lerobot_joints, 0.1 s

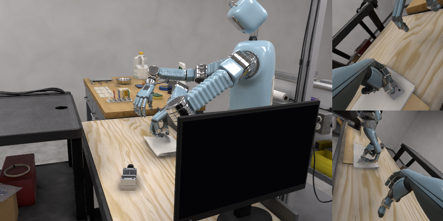R joints 62 24 -37 49 89 -80 -66, 575 -16 96, -7 -14 -99, 0 99 -14, 81, tips 16 40 127, 25 137 127, 6 138 127, -11 139 122, -28 141 106. L joints 37 49 -54 127 31 -101 94, 401 143 43, -35 -16 -93, -84 -40 38, 13, tips 18 -69 129, 25 -98 128, 7 -99 127, -10 -63 72, -21 -60 65. Torso joints 485. Camera -169 1415 562, 39 -88 -27, -91 -41 3
{"right_j1.pos": 62.1, "right_j2.pos": 24.5, "right_j3.pos": -36.6, "right_j4.pos": 49.3, "right_j5.pos": 89.0, "right_j6.pos": -79.7, "right_j7.pos": -66.1, "right_grip.pos": 75, "right_thumb_x.pos": 16.3, "right_thumb_y.pos": 39.7, "right_thumb_z.pos": 127.3, "right_index_x.pos": 24.9, "right_index_y.pos": 137.4, "right_index_z.pos": 127.4, "right_middle_x.pos": 6.0, "right_middle_y.pos": 137.7, "right_middle_z.pos": 127.3, "right_ring_x.pos": -11.2, "right_ring_y.pos": 138.8, "right_ring_z.pos": 122.3, "right_little_x.pos": -27.6, "right_little_y.pos": 141.2, "right_little_z.pos": 106.5, "left_j1.pos": 36.9, "left_j2.pos": 48.9, "left_j3.pos": -53.9, "left_j4.pos": 126.6, "left_j5.pos": 31.1, "left_j6.pos": -100.9, "left_j7.pos": 94.4, "left_grip.pos": 12, "left_thumb_x.pos": 18.1, "left_thumb_y.pos": -68.7, "left_thumb_z.pos": 128.9, "left_index_x.pos": 24.8, "left_index_y.pos": -98.5, "left_index_z.pos": 127.7, "left_middle_x.pos": 7.0, "left_middle_y.pos": -98.6, "left_middle_z.pos": 127.1, "left_ring_x.pos": -9.8, "left_ring_y.pos": -63.2, "left_ring_z.pos": 72.1, "left_little_x.pos": -20.9, "left_little_y.pos": -60.4, "left_little_z.pos": 64.6, "t1.pos": 485.1}

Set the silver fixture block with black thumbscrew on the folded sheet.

{"right_j1.pos": 62.1, "right_j2.pos": 24.5, "right_j3.pos": -36.6, "right_j4.pos": 49.4, "right_j5.pos": 89.0, "right_j6.pos": -79.7, "right_j7.pos": -66.1, "right_grip.pos": 75, "right_thumb_x.pos": 16.2, "right_thumb_y.pos": 40.0, "right_thumb_z.pos": 127.0, "right_index_x.pos": 24.9, "right_index_y.pos": 137.3, "right_index_z.pos": 127.5, "right_middle_x.pos": 5.9, "right_middle_y.pos": 138.0, "right_middle_z.pos": 127.3, "right_ring_x.pos": -11.3, "right_ring_y.pos": 138.8, "right_ring_z.pos": 122.4, "right_little_x.pos": -27.7, "right_little_y.pos": 142.1, "right_little_z.pos": 106.0, "left_j1.pos": 36.7, "left_j2.pos": 48.9, "left_j3.pos": -54.1, "left_j4.pos": 125.7, "left_j5.pos": 30.7, "left_j6.pos": -99.9, "left_j7.pos": 93.9, "left_grip.pos": 11, "left_thumb_x.pos": 18.2, "left_thumb_y.pos": -70.4, "left_thumb_z.pos": 128.8, "left_index_x.pos": 24.8, "left_index_y.pos": -98.4, "left_index_z.pos": 127.7, "left_middle_x.pos": 6.8, "left_middle_y.pos": -99.1, "left_middle_z.pos": 126.3, "left_ring_x.pos": -9.9, "left_ring_y.pos": -63.2, "left_ring_z.pos": 72.1, "left_little_x.pos": -20.0, "left_little_y.pos": -60.6, "left_little_z.pos": 64.4, "t1.pos": 485.1}
